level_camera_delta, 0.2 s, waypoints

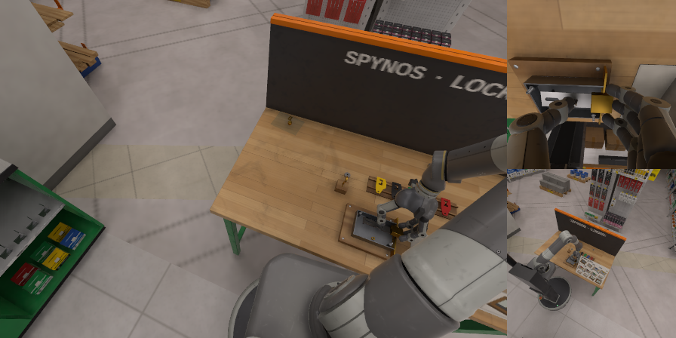R 491 815 280, -15 95 -28, 91 2 -42, 66, tips 0 -42 176, 30 33 178, 0 47 179, -30 32 178. Base. Head 17 58. Camera 1735, 0 84 54, 100 0 0

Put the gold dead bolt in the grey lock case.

R500493494537497483485t500508498i500500500m500488498r500500500 B500500500
